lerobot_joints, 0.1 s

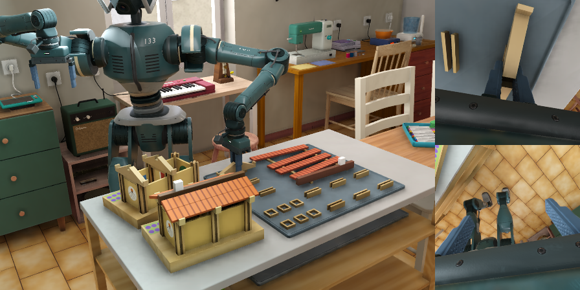R joints 129 57 -103 120 -62 97 -118, 350 -225 355, 0 0 -100, 0 -100 0, 110. L joints 60 77 -87 114 -108 69 -17, 354 365 35, 1 1 -100, -83 -55 -1, 15. Torso joints 406. Base. Camera 1804 352 718, -93 -3 -38, -2 100 -4
{"right_j1.pos": 129.3, "right_j2.pos": 57.0, "right_j3.pos": -102.8, "right_j4.pos": 119.6, "right_j5.pos": -61.6, "right_j6.pos": 97.5, "right_j7.pos": -117.9, "right_grip.pos": 100, "left_j1.pos": 59.7, "left_j2.pos": 77.1, "left_j3.pos": -86.9, "left_j4.pos": 113.8, "left_j5.pos": -108.1, "left_j6.pos": 68.8, "left_j7.pos": -16.6, "left_grip.pos": 14, "t1.pos": 406.0, "forward.pos": 0.0, "left.pos": 0.0, "turn_left.pos": 0.0}

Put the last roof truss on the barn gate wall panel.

{"right_j1.pos": 129.3, "right_j2.pos": 57.1, "right_j3.pos": -102.8, "right_j4.pos": 119.7, "right_j5.pos": -61.6, "right_j6.pos": 97.5, "right_j7.pos": -117.9, "right_grip.pos": 100, "left_j1.pos": 60.5, "left_j2.pos": 77.8, "left_j3.pos": -86.2, "left_j4.pos": 114.7, "left_j5.pos": -107.4, "left_j6.pos": 70.0, "left_j7.pos": -16.6, "left_grip.pos": 0, "t1.pos": 406.0, "forward.pos": 0.0, "left.pos": 0.0, "turn_left.pos": 0.0}
